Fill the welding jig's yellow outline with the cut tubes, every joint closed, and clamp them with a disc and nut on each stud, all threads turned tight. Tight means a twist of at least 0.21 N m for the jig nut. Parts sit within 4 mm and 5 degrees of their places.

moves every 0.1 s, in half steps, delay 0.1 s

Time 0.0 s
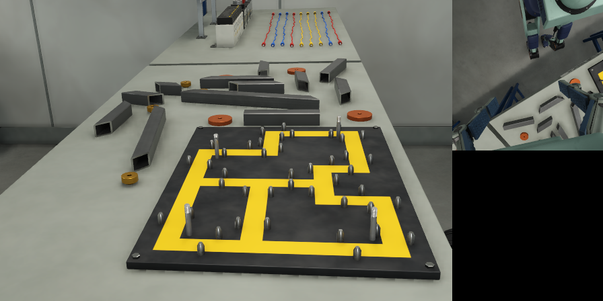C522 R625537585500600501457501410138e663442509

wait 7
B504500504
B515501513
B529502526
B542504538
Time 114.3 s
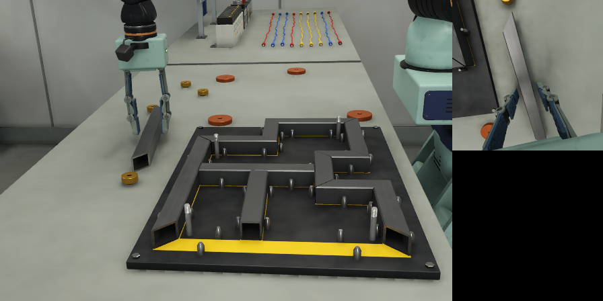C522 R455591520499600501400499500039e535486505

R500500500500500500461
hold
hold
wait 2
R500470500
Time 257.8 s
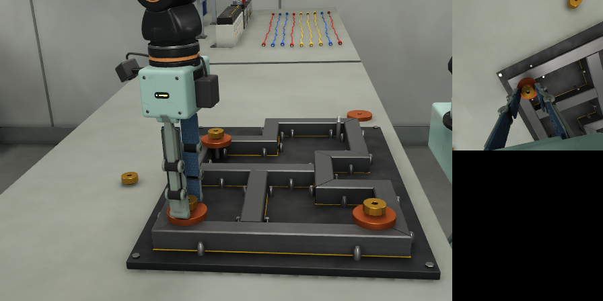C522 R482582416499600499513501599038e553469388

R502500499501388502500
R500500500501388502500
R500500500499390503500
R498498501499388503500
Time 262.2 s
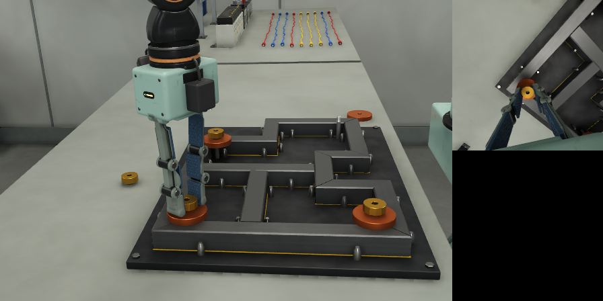C522 R482583415500600499579501561028e548455433

R499500498499610498500
R499500498499610498500
R499500498499610498500
R499500498501610497500
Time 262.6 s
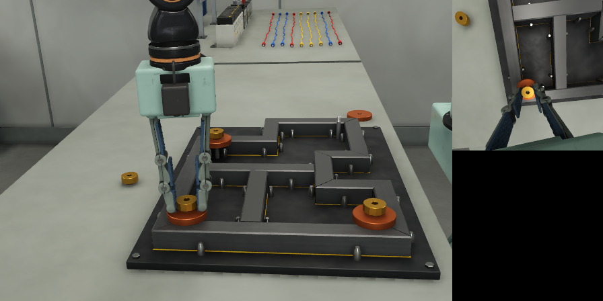C522 R482583416499600499598500481028e549455428

R499500498501608497500
R499500498499610498500e504502467
R499500498499608498500
R499500498499610498500
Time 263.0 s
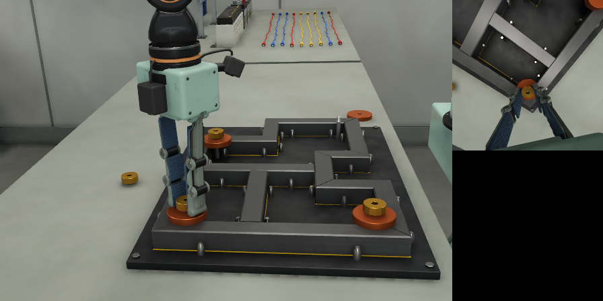C522 R482583416499600499552500415028e550456421

R499500498499608498500
R499500498499608498500
R499500498499610498500
R499500498499610498500
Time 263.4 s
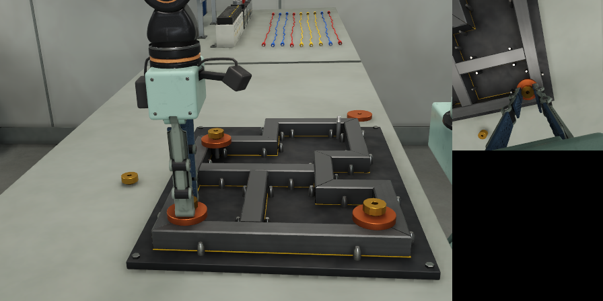C522 R482583416500600500471500404028e551457415

R499500498499610498500e505510466
R499500498499610498500
R499500498499610498500
R500500500501610497500
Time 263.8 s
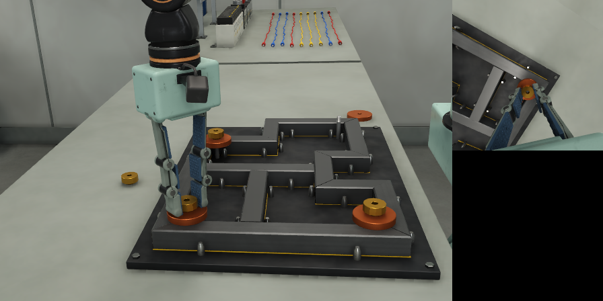C522 R482582416499600499410499457028e552459408

R499500498501610497500
R499500498501610497500e504518458
R500500500501610497500
R500500500501612497500
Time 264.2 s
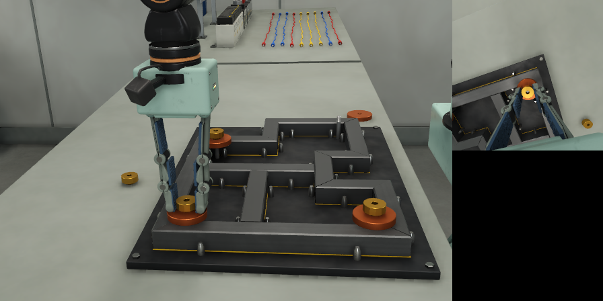C522 R482582416499600499408500539029e553462400

R501500502501612497500
R502500499499610498500
R502500499499604498500e502524459
R502500499501564497500
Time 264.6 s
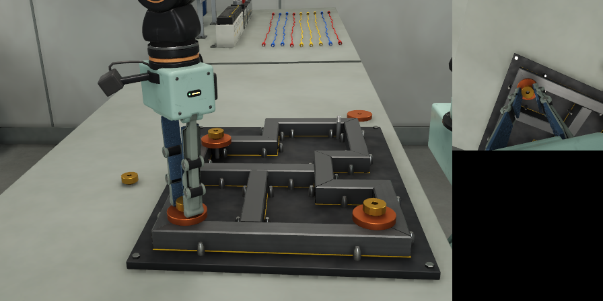C522 R482582416499600499466501594030e553467392

R502500499502524499500
hold
hold
R500500500499500498510
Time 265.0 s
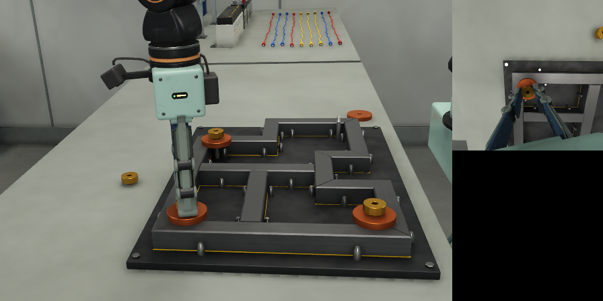C522 R482582417499600500485500599028e553468390

hold
hold
hold
R500496500
